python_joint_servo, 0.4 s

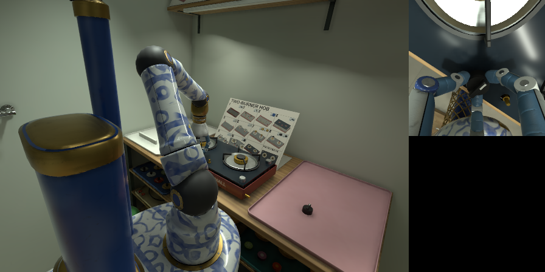R joints -88 34 -57 105 34 59 96, 373 309 94, 0 0 -100, 20 -98 0, 25, tips 0 -19 145, 19 11 145, -18 11 145. Torso joints 479. Base. Camera -220 -291 527, 67 64 -38, 70 -71 4
arm.servo_j([-1.530, 0.601, -0.997, 1.838, 0.585, 1.037, 1.669])
arm.gripper.move(0.025)
arm.move_thumb(0.000, -0.019, 0.145)
arm.move_index(0.019, 0.011, 0.145)
arm.move_middle(-0.018, 0.011, 0.145)
torso.move(0.479)
base.move(0.000, 0.000, 0.000)

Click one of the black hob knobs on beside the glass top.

arm.servo_j([-1.520, 0.614, -0.984, 1.844, 0.597, 1.021, 1.661])
arm.gripper.move(0.011)
arm.move_thumb(0.000, 0.002, 0.134)
arm.move_index(-0.010, -0.005, 0.126)
arm.move_middle(0.011, -0.005, 0.126)
